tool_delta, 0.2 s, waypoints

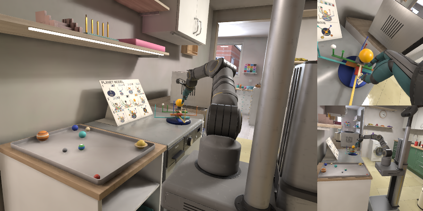R 167 198 1220, -25 97 5, 23 1 97, 17, tips 12 19 104, 13 60 105, 5 36 62. Base. Camera 348, 1 18 98, 100 -5 0

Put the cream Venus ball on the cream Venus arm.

R505499505499500500493t501505500i500495500m500500500 B500500500
